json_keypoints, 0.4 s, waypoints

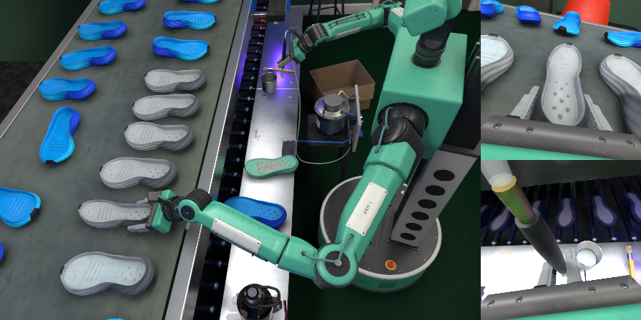R 602 -284 902, 72 29 -64, 39 -92 2, 15. L 704 672 1056, 89 23 -40, 25 -97 0, 70. Base. Camera 151 981 1920, 32 -53 -78, -92 -38 -11
{"right": {"points": [515.7, -318.6, 978.2, 594.9, -268.3, 901.5, 608.3, -300.1, 902.3]}, "left": {"points": [597.2, 643.5, 1104.1, 715.2, 627.8, 1056.2, 692.1, 715.3, 1056.5]}, "base": [0.0, 0.0, 0.000]}

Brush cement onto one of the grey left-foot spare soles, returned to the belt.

{"right": {"points": [515.8, -318.3, 978.6, 597.7, -274.5, 902.0, 605.6, -293.2, 902.4]}, "left": {"points": [565.6, 638.4, 1159.9, 681.1, 612.0, 1113.5, 668.6, 695.6, 1111.9]}}
